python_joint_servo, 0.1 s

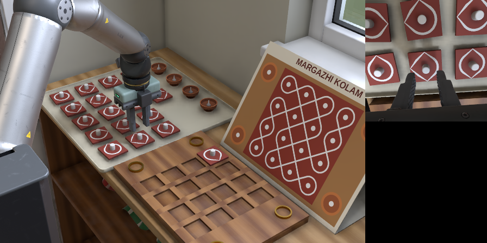R joints 54 36 -6 95 4 49 -62, 331 -469 65, 0 0 -100, 1 -100 0, 31. Torso joints 458. Camera -678 102 851, 68 -48 -56, -58 -82 0
arm.servo_j([0.944, 0.630, -0.098, 1.653, 0.075, 0.857, -1.079])
arm.gripper.move(0.031)
torso.move(0.458)

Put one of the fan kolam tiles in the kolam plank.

arm.servo_j([0.946, 0.648, -0.095, 1.654, 0.078, 0.839, -1.080])
